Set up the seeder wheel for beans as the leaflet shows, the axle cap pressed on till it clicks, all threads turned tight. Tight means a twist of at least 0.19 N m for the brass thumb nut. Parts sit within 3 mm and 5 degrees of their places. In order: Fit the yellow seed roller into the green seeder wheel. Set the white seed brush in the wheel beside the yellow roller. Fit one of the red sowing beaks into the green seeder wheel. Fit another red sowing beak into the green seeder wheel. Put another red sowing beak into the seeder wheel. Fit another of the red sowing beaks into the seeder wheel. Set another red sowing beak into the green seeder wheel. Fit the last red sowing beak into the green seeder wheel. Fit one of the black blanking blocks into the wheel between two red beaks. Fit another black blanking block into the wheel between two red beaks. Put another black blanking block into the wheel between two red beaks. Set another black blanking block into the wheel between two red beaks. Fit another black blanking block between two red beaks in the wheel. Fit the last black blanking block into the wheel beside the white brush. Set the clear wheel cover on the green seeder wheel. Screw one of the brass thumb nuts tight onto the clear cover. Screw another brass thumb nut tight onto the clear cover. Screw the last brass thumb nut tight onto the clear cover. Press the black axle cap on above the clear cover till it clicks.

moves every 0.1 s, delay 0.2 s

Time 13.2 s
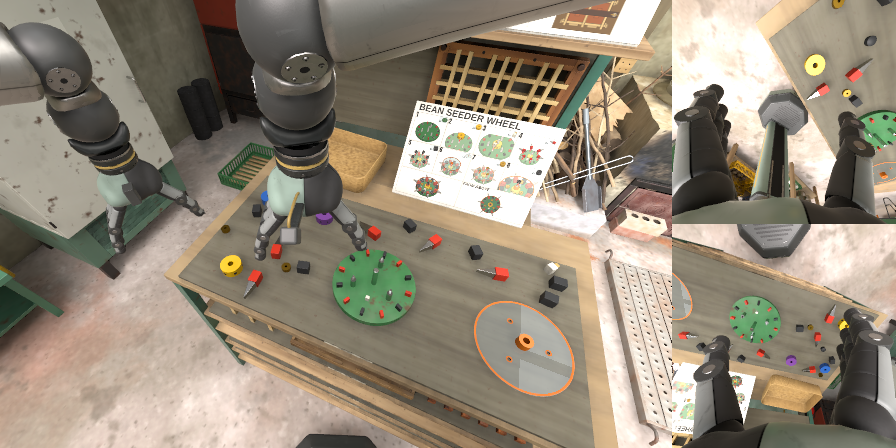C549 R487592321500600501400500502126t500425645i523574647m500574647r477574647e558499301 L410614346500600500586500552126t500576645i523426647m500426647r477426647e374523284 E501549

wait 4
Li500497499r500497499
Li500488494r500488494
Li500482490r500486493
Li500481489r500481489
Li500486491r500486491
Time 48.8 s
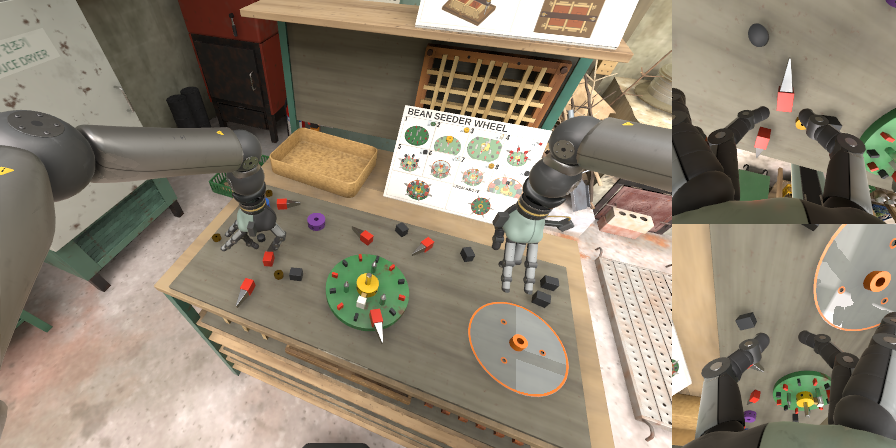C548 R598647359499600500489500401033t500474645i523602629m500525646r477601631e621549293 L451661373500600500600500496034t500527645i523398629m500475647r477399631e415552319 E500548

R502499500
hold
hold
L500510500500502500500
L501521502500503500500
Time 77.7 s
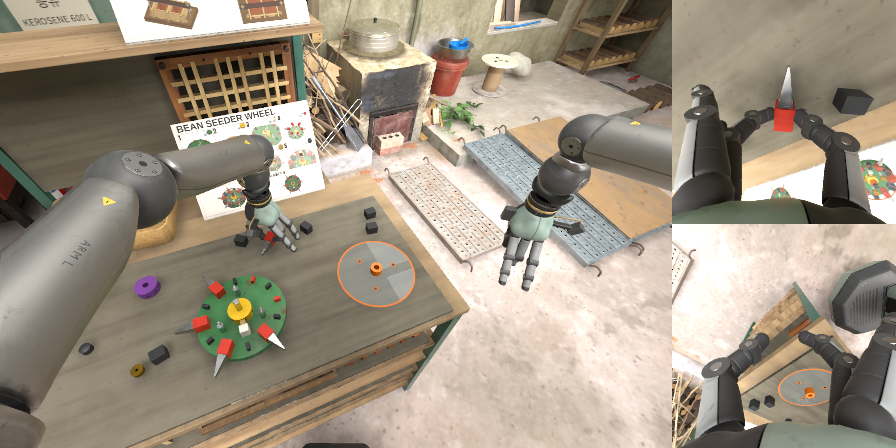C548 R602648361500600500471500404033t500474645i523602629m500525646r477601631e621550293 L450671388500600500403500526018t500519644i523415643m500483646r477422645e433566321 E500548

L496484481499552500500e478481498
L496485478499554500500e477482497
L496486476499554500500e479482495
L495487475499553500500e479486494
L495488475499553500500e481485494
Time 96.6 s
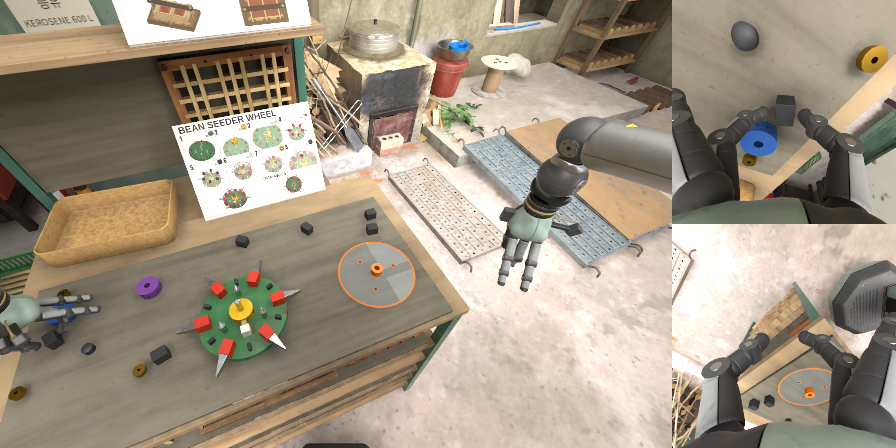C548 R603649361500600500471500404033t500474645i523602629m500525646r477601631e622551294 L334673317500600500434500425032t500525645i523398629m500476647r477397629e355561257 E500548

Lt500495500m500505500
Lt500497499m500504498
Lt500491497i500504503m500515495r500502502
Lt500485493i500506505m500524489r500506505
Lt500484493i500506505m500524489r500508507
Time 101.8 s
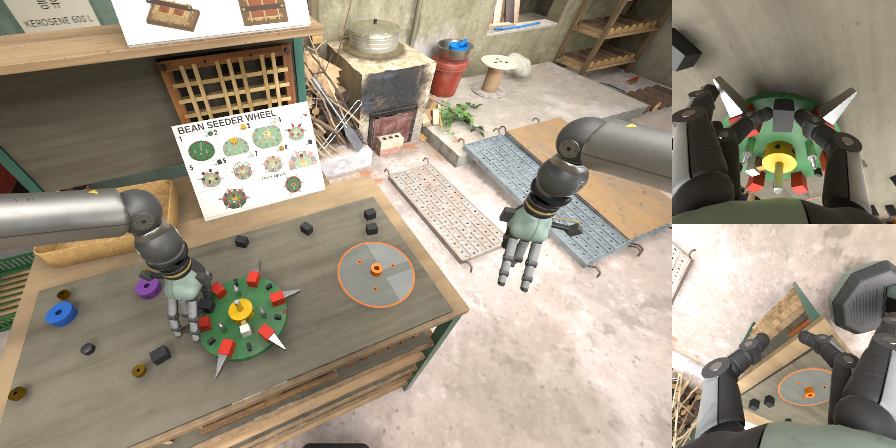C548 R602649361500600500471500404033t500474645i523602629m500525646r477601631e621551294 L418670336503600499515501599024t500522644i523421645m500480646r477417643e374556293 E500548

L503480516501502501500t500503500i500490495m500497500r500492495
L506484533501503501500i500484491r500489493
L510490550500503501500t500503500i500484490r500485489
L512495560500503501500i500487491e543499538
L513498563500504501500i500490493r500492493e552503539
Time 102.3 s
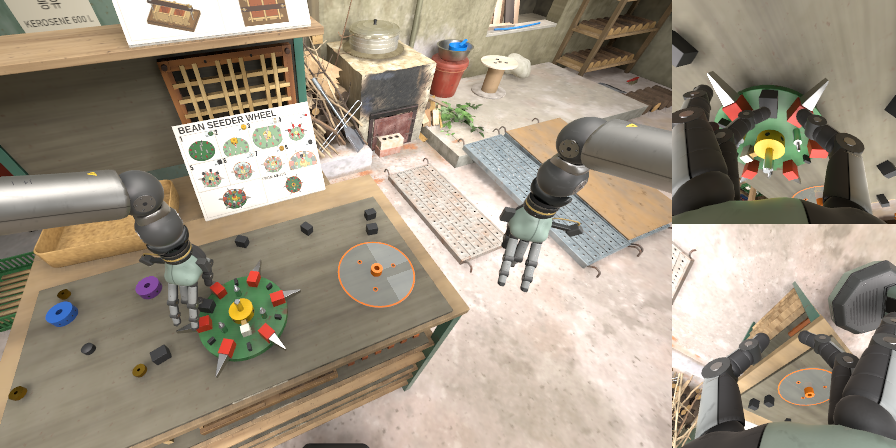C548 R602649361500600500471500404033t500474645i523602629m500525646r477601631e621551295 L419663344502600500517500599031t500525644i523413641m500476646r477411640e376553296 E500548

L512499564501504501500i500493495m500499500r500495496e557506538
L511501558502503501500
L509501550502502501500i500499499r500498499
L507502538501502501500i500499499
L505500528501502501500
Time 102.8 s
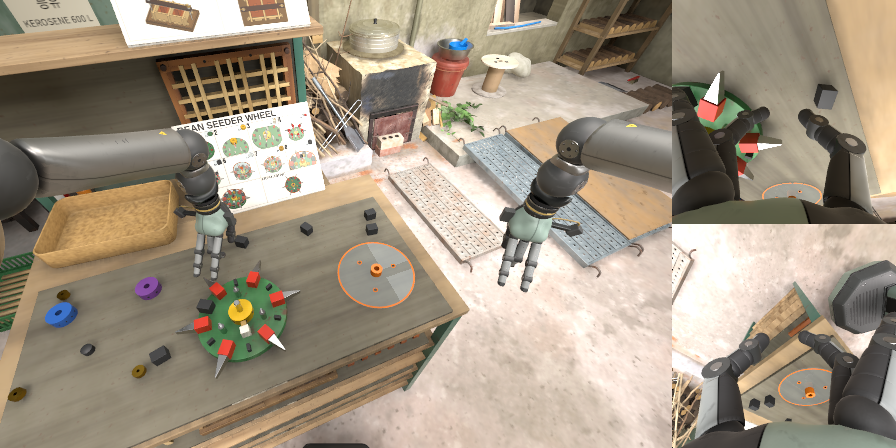C548 R602649361500600500471500404033t500474645i523602629m500525646r477601631e621551294 L425663376501600499523501597033t500526645i523398630m500475646r477398630e403555314 E500548

L502499515
hold
L498499498501500500500i500498498
hold
L498501497
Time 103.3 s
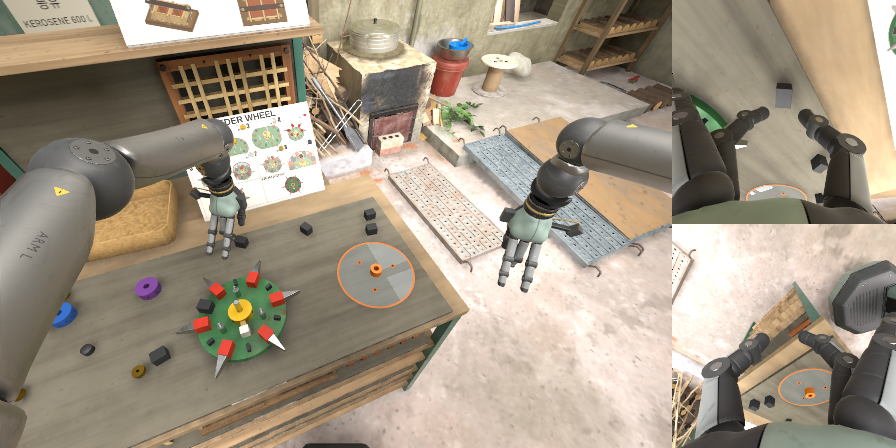C548 R602649361500600500471500404033t500474645i523602629m500525646r477601631e621551294 L428663390500600499526501597034t500526645i523399631m500475646r477398629e421561320 E500548

L497510497501500500500
L495520497
L495523498501499500500
L498519498t500499500i500498498m500501500
L499513498t500496500m500504500
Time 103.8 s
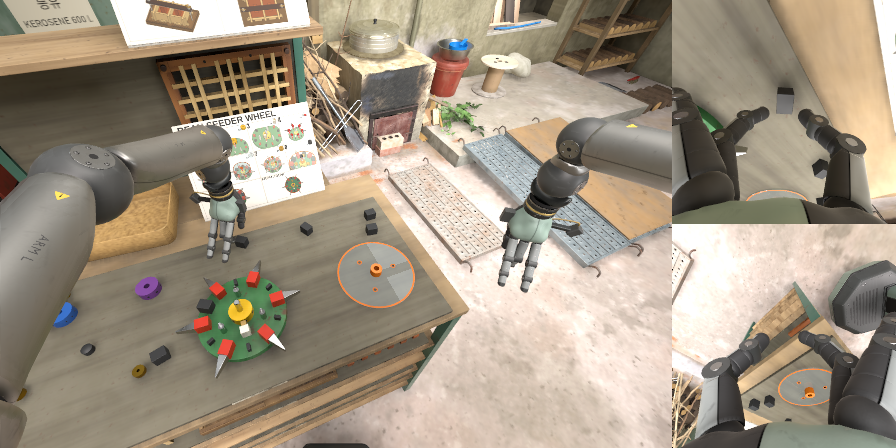C548 R602649361500600500471500404033t500474645i523602629m500525646r477601631e621551294 L427668389500600500526500597034t500526645i523399631m500475646r477398629e421564320 E500548

L500508497m500508500
L500503497t500496500m500504500
Lt500496500m500504500
Lt500496500m500504500
Lt500496500
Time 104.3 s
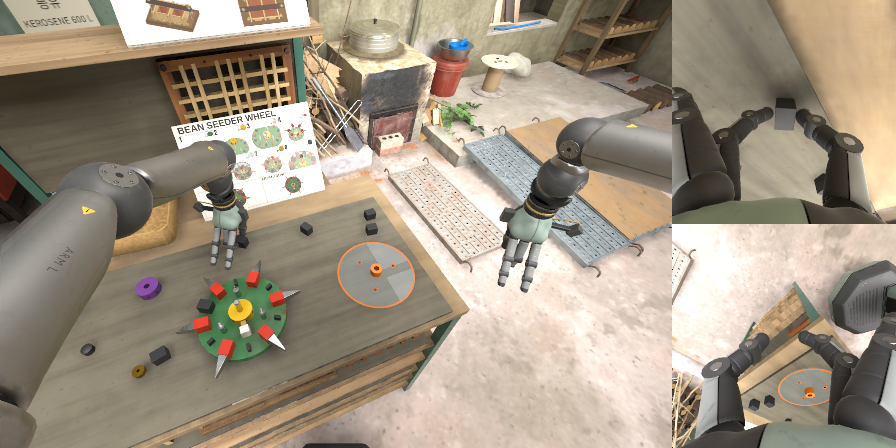C548 R602649361500600500471500404033t500474645i523602629m500525646r477601631e621551294 L427675390500600501525499597024t500522644i523400632m500481646r477398629e424570319 E500548

Lt500497499i500498498m500505498
Lt500489496i500501500m500517493r500503502
Lt500482493i500504503m500527487r500506505
Lt500483493i500505504m500525488r500506505
Lt500483493i500504503m500525488r500506505
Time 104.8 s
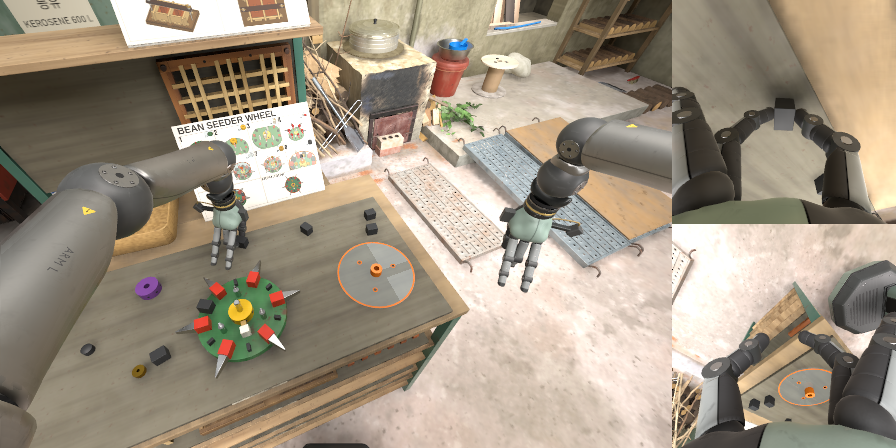C548 R602649361500600500471500404033t500474645i523602629m500525646r477601631e621551294 L427675390500600501525499597019t500520644i523403634m500483646r477400631e424570319 E500548

Li500503502m500524489r500506505
L499499497t500484494i500502501r500507505
L498499495t500485494i500501500m500524490r500507504
Lm500523490r500504503
Li500497498r500505503
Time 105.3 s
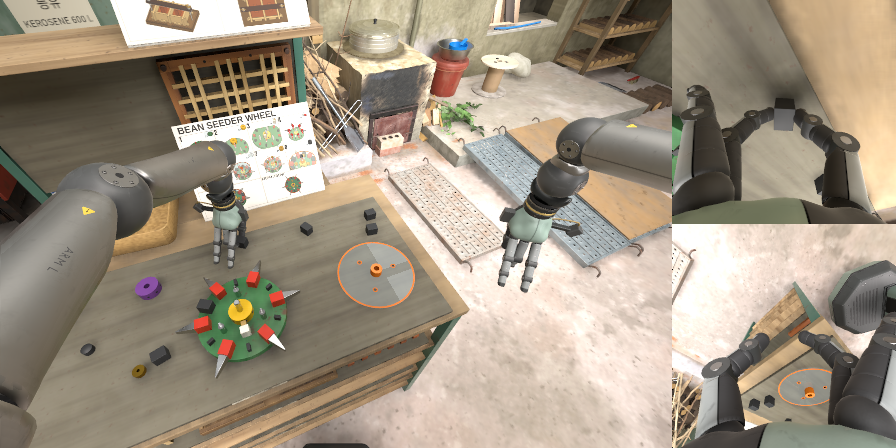C548 R602649361500600500471500404033t500474645i523602629m500525646r477601631e621551294 L426675389500600501525499597018t500519644i523413641m500483646r477409639e424570319 E500548

hold
Lr500502501
L499497497500501500500m500522490r500502501
L499490496500504500500
L500483492500508500500t500486495r500502501e488490499
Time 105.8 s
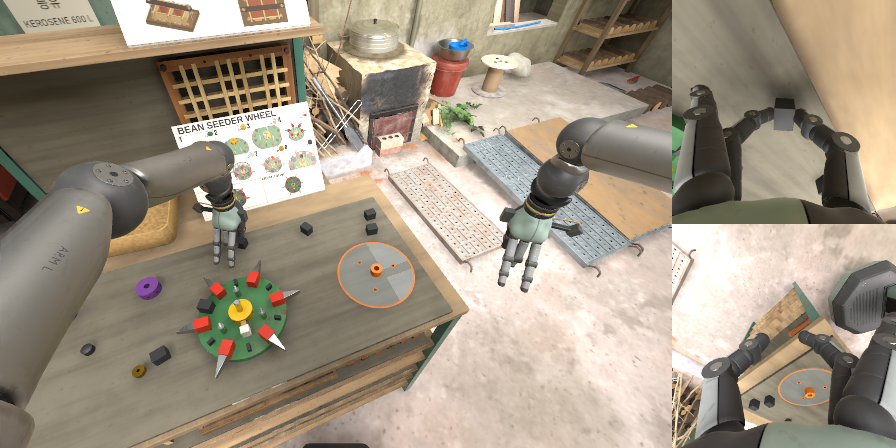C548 R602649361500600500471500404033t500474645i523602629m500525646r477601631e621551294 L426675389500600501525499597018t500519644i523414642m500483646r477415642e423569319 E500548

L501479480499517500500r500502501e471485494
L504478466499525500500m500522491e457479490
L506478453499531500500r500502501e450482483
L509480445499534500500e453486480
L510487444499535500500
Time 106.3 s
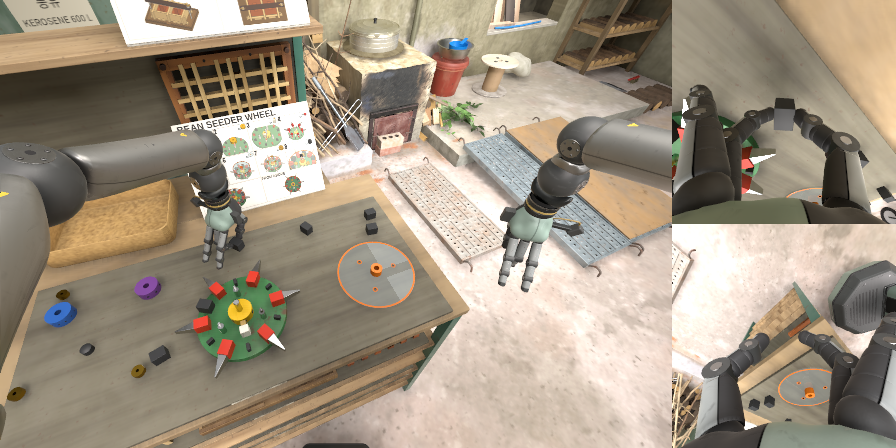C548 R602649361500600500471500404033t500474645i523602629m500525646r477601631e621551294 L428664376500600501558499581018t500519644i523414642m500483646r477418643e402559314 E500548

L510495449499533500500
L507505464498526500500
Re498501503 L504511479498520500500e496507497
L502509490499512500500
L500504496
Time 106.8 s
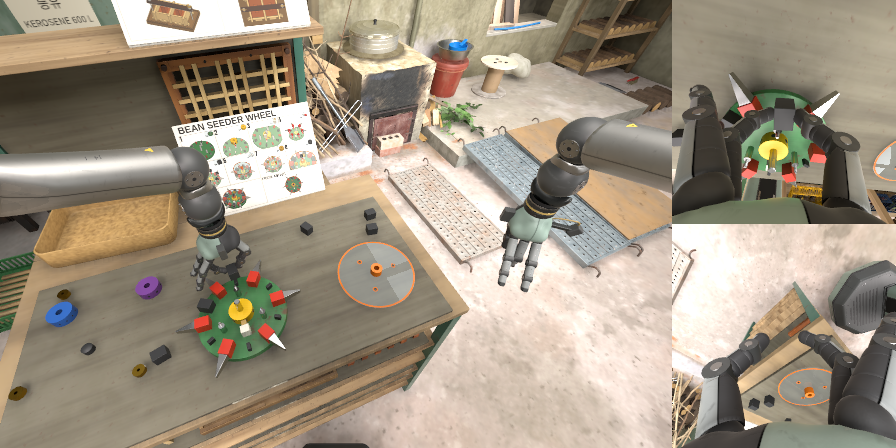C548 R602649361500600500471500404033t500474645i523602629m500525646r477601631e621551294 L432662356499600501590500543018t500519644i523414642m500483646r477418644e389555307 E500548

Lm500521491r500501500
hold
hold
Lt500487495r500503501
hold
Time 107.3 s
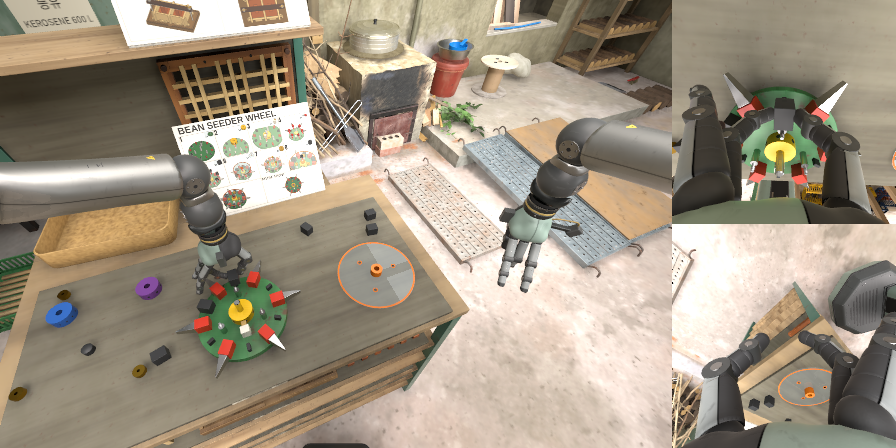C548 R602649361500600500471500404033t500474645i523602629m500525646r477601631e621551294 L432664354499600500593500537018t500519644i523414642m500483646r477420644e389557306 E500548

L500499501
hold
hold
hold
L499501498
L499503498500500499500
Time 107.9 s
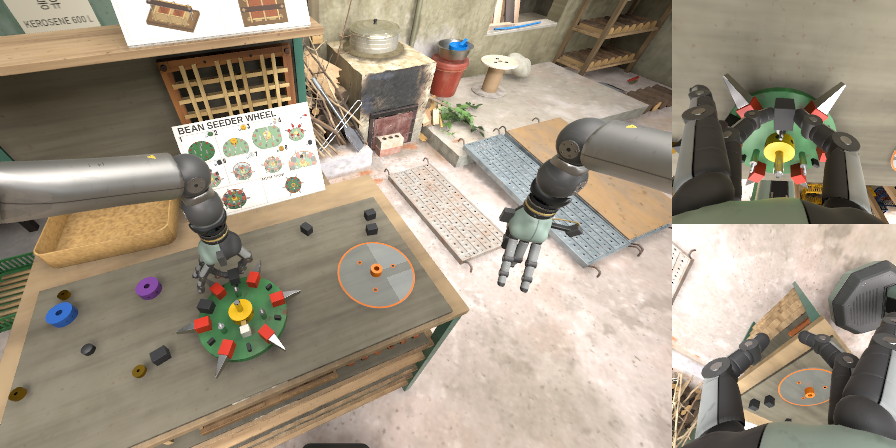C548 R602649361500600500471500404033t500474645i523602629m500525646r477601631e621551294 L432664355499600500593500537018t500519644i523414642m500483646r477422645e389557306 E500548

L499506498
L499509499
L499511499
L500511499
L500506499
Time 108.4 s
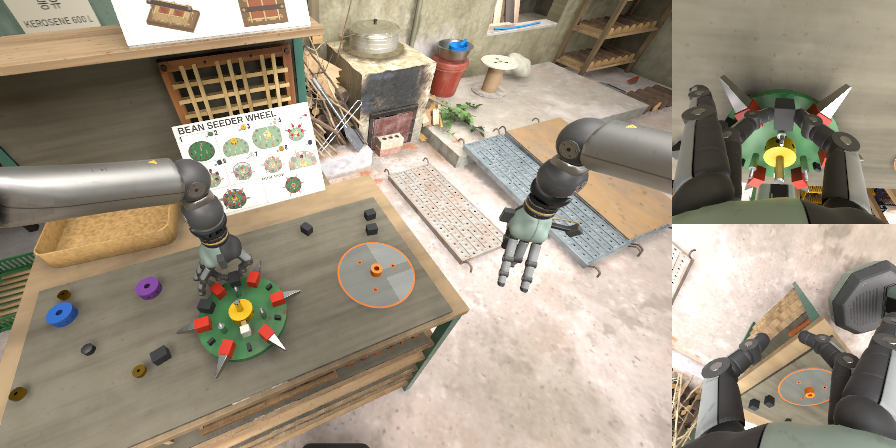C548 R602649361500600500471500404033t500474645i523602629m500525646r477601631e621551294 L432668355500600500593500537018t500519644i523414642m500483646r477422645e389559306 E500548

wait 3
Lt500490497i500498499m500517494
Lt500497499i500499500m500506498
Lt500501500m500500501
Li500501500m500499500
Lt500501500
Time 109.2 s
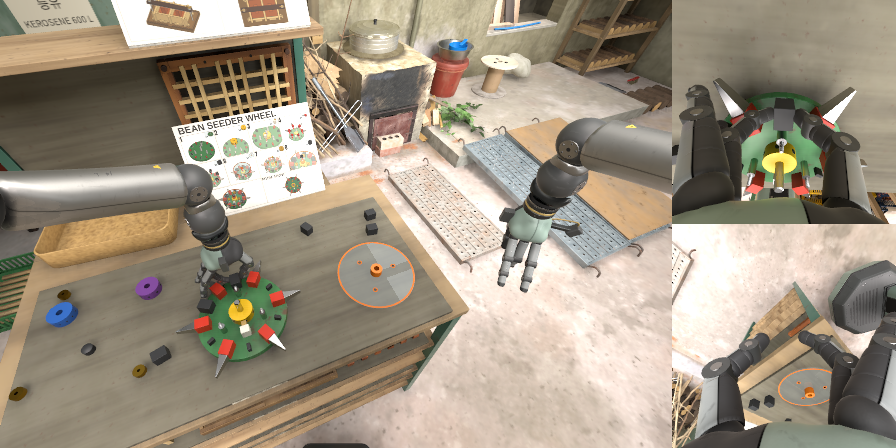C548 R602649361500600500471500404033t500474645i523602629m500525646r477601631e621551294 L432670355500600500593500537019t500519644i523413641m500483646r477422645e390560307 E500548

Lt500501500m500500499
Lt500503500i500496497m500498500r500498499
Lm500498500
L500498499
L500492499500499500500m500498500r500490495
L500485499500495500500t500502500i500488493m500498500r500486492
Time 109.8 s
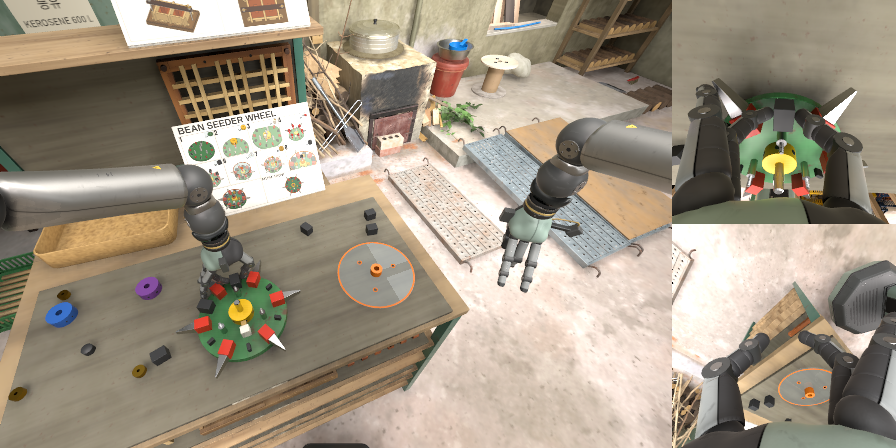C548 R602649361500600500471500404033t500474645i523602629m500525646r477601631e621551294 L432670355500600500593500537026t500523644i523418644m500479646r477421644e390560307 E500548

L503481497500482500500t500503500i500482488m500496500r500486492
L507480495500468500500i500486490m500497500r500487491
L512479493500460500500i500492494r500490492
L515478491500456500500
L517477491501454500500i500496497r500496497e503493502
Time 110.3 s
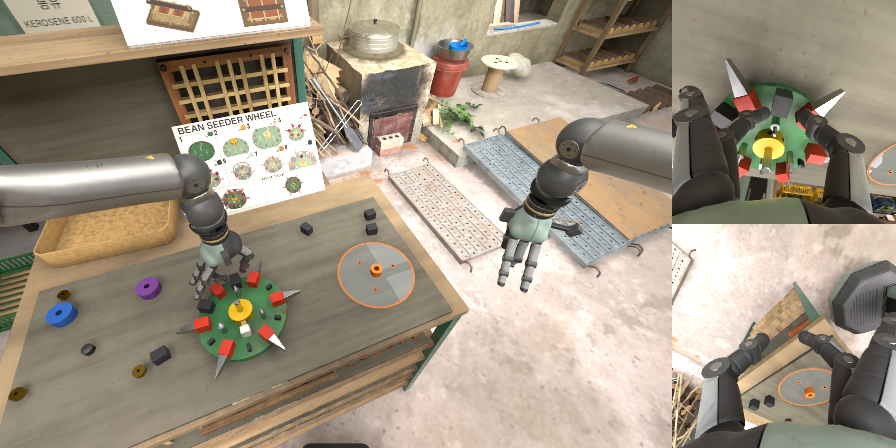C548 R602649361500600500471500404033t500474645i523602629m500525646r477601631e621551294 L434663354500600500580500559032t500525644i523406636m500476646r477404635e388558306 E500548

L516478492501455500500i500496497e507481505
L514481493500458500500i500496496r500499499e508480506
L510487494500464500500i500496496e508485505
L505495496500479500500e504492503
L501497499
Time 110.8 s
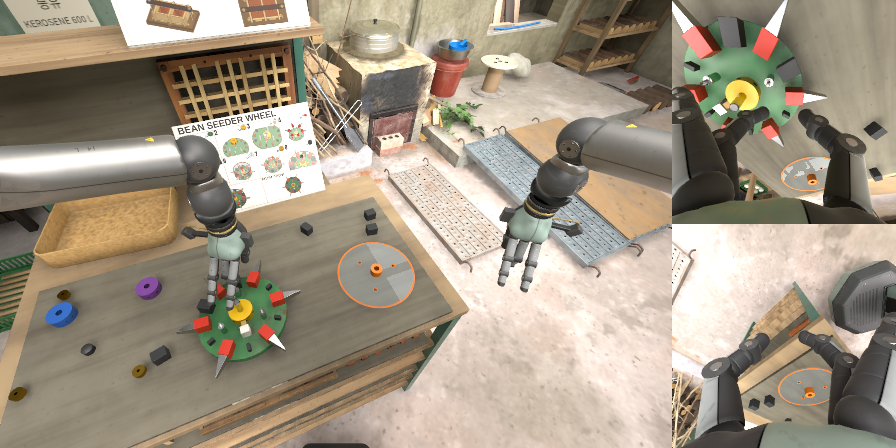C548 R602649361500600500471500404033t500474645i523602629m500525646r477601631e621551294 L442651350500600501512499599033t500526644i523402633m500475646r477398629e389552307 E500548

Li500493494
hold
Li500496496
Li500499499 B500498507
B501495520
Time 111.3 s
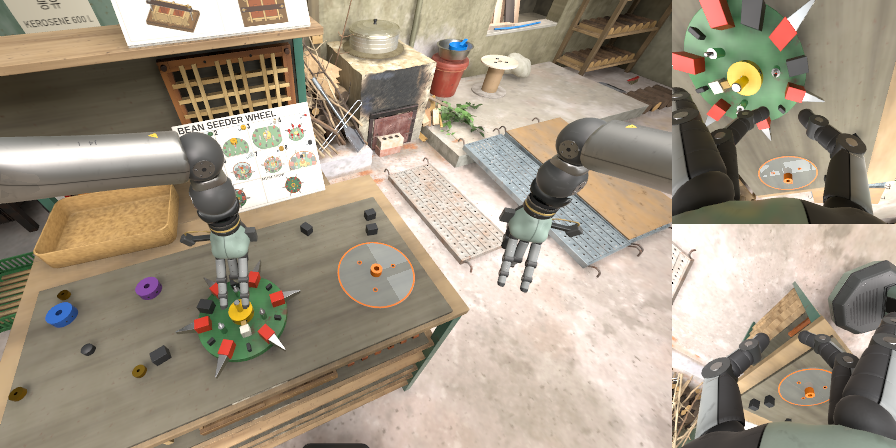C548 R602649361500600500471500404033t500474645i523602629m500525646r477601631e621551294 L443650349500600500494500600033t500526644i523397629m500475646r477398629e391550307 E500548

Li500497498 B502491535
B502488547
Li500499499 B502485558
B503483566
B504482571
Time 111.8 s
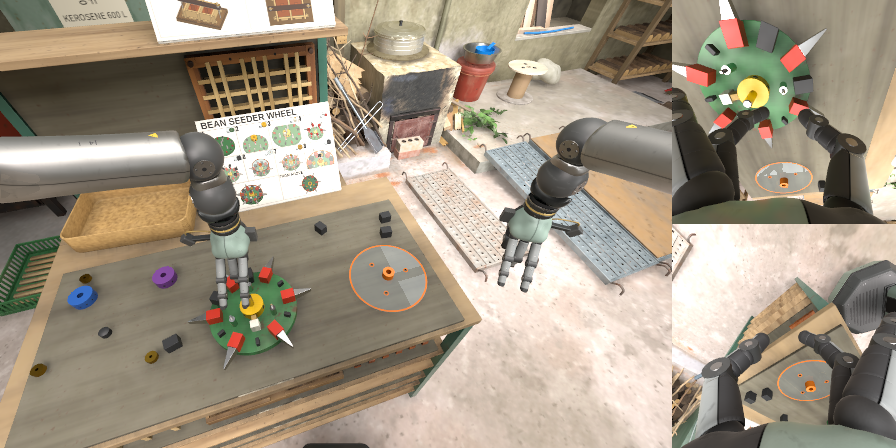C548 R602649361500600500471500404033t500474645i523602629m500525646r477601631e620551297 L443650349500600500494500600033t500526644i523397629m500475646r477398629e389550305 E500548

B504481574
B504481575
B504483571
B503484566
B502486555
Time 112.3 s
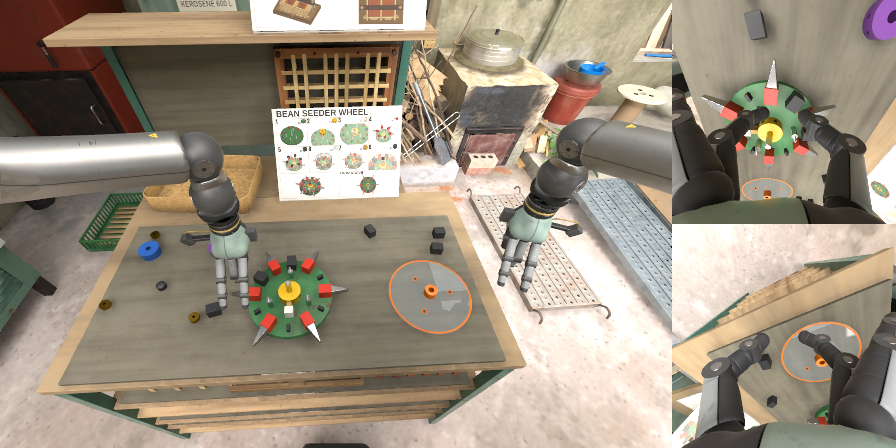C548 R602649361500600500471500404033t500474645i523602629m500525646r477601631e621551294 L443650349500600500494500600033t500526644i523397629m500475646r477398629e390550307 E500548

L499499498 B502489544
B502492532
B501496518
hold
hold
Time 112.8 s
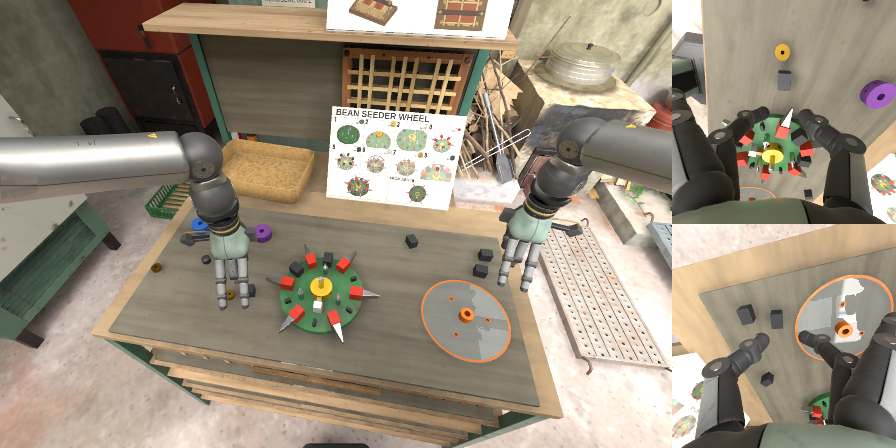C548 R602649361500600500471500404033t500474645i523602629m500525646r477601631e621551295 L443650349500600501494499600033t500526644i523397629m500475646r477398629e390550307 E500548

hold
hold
hold
hold
L498506499
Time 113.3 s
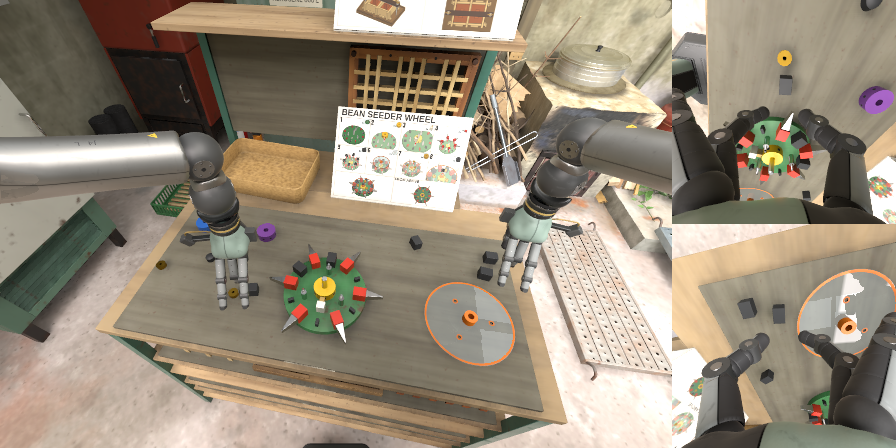C548 R602649361500600500471500404033t500474645i523602629m500525646r477601631e621551294 L443650349500600500494499600033t500526644i523397629m500475646r477398629e390550307 E500548

L497514498
L496521497500499500500
L496523498
L496523498
L496519498
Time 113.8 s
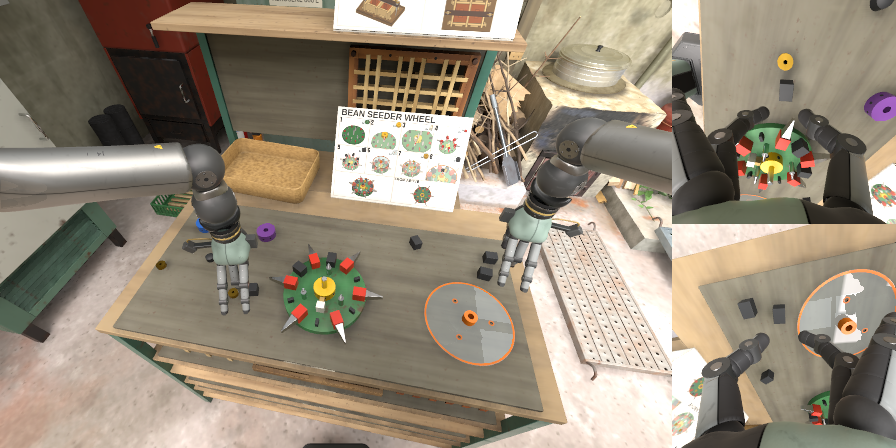C548 R602649361500600500471500404033t500474645i523602629m500525646r477601631e621551294 L442657349500600500493500600033t500526644i523397629m500475646r477398629e390553307 E500548

L497510498
hold
hold
L500500499
L500501499
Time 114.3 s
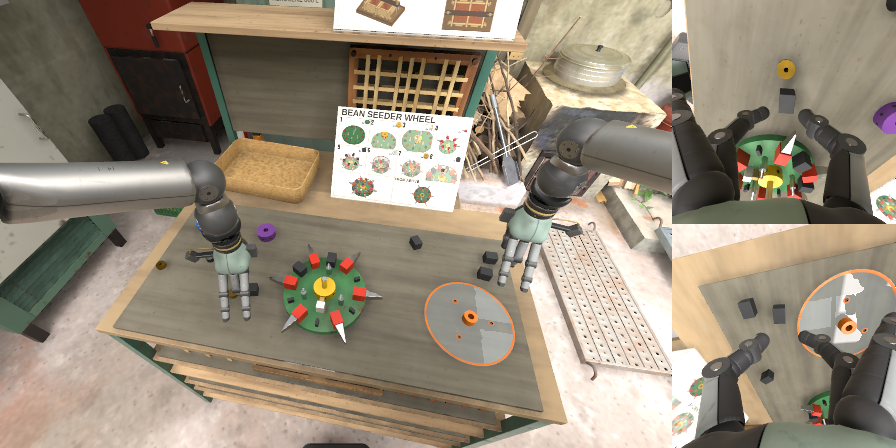C548 R602649361500600500471500404033t500474645i523602629m500525646r477601631e621551294 L441663349500600500493500600033t500526644i523397629m500475646r477398629e391557308 E500548

L501510501
L502519502
L502522501500501499500
L500519500t500499500m500501500
L499514499t500496500m500505500
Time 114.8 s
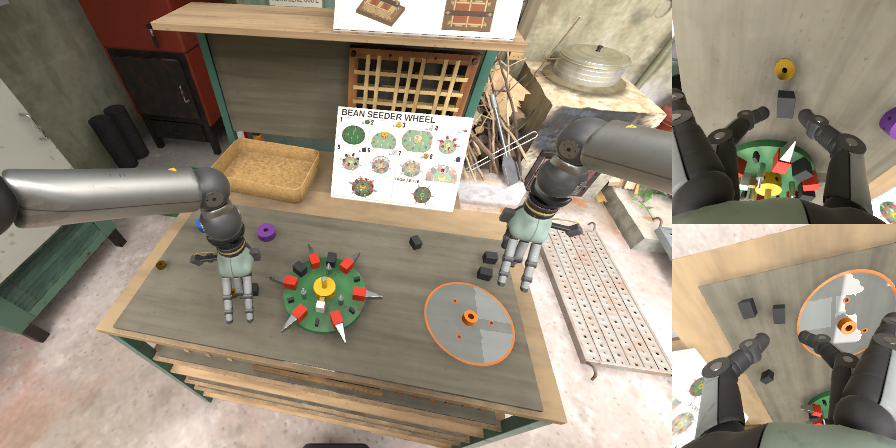C548 R602649361500600500471500404033t500474645i523602629m500525646r477601631e621551294 L442669350500600500493500600033t500526644i523397629m500475646r477398629e392560309 E500548

L499508498t500492500
L500504499t500496500m500505500
Lt500496500m500505500
Lt500496500m500505500
L499499499t500493498i500502502m500511496r500502502
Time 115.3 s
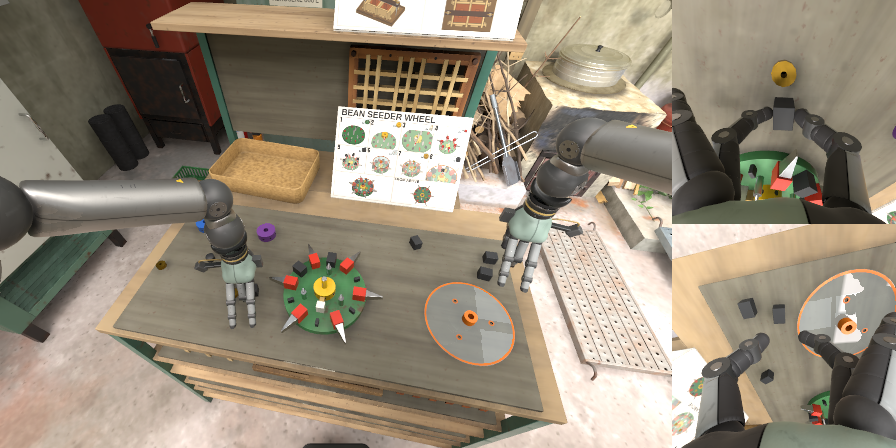C548 R602649361500600500471500404033t500474645i523602629m500525646r477601631e621551294 L442675350501600500493500600023t500521644i523397629m500481647r477398629e394564309 E500548

Lt500486495i500505504m500522490r500505505
Lt500483492i500506505m500527486r500506505
Lt500484493i500506505m500524489r500506505
Lt500484494i500506505r500506505
L500498499i500506505r500507505
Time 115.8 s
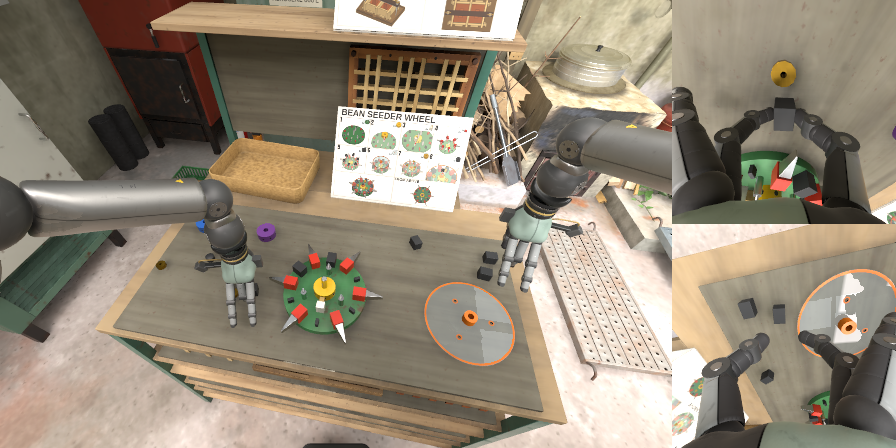C548 R602649361500600500471500404033t500474645i523602629m500525646r477601631e621551294 L442675350501600500494500600018t500519644i523402633m500483646r477403634e394564309 E500548

L500491499500499500500i500507505r500507505
L501482498500498500500
L506474497500496500500r500505503e501485502
L514469493500494500500
L531472487500491500500i500502501m500523490r500503502
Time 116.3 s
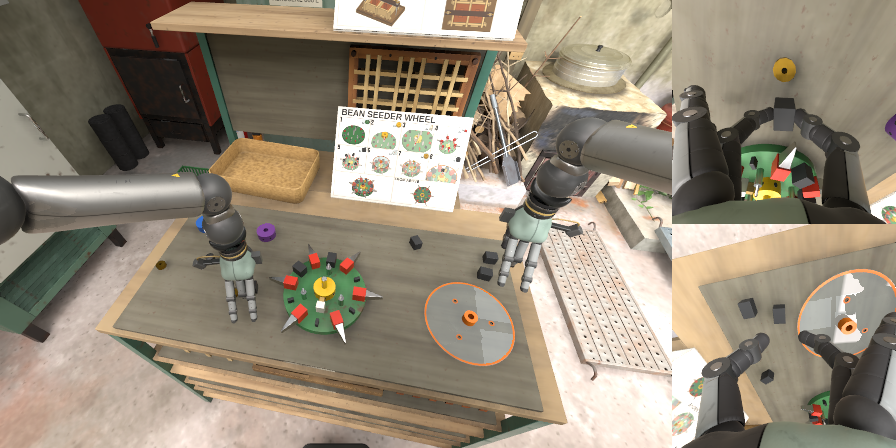C548 R602649361500600500471500404033t500474645i523602629m500525646r477601631e621551294 L443669349500600500490500600018t500519644i523411640m500483646r477412640e393560309 E500548

L545480482500489500500r500503502
L548492481500489500500
L542503482500490500500t500485494i500503502r500501500
L528510488500492500500
L516512492500494500500
